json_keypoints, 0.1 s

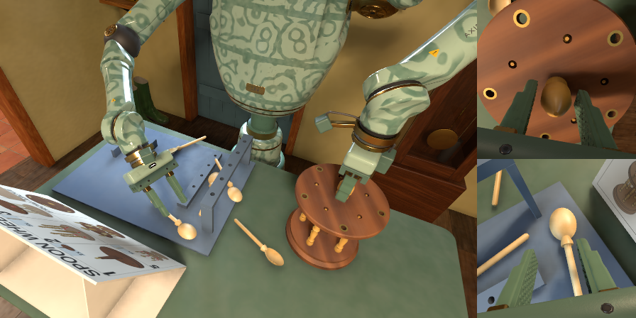R 533 -43 53, 19 67 -71, 96 -28 0, 44. L 418 304 185, 0 0 -100, -99 16 0, 42. Camera 833 224 581, -68 -25 -69, -41 91 6
{"right": {"points": [509.6, -123.9, 139.0, 502.4, -34.4, 53.3, 563.7, -52.0, 53.4]}, "left": {"points": [417.4, 303.4, 304.9, 387.4, 309.0, 184.8, 448.4, 298.9, 184.9]}}

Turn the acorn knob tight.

{"right": {"points": [509.5, -123.8, 139.1, 502.2, -34.3, 53.4, 563.5, -51.9, 53.5]}, "left": {"points": [417.2, 304.1, 304.4, 406.9, 306.4, 184.4, 428.5, 302.8, 184.4]}}
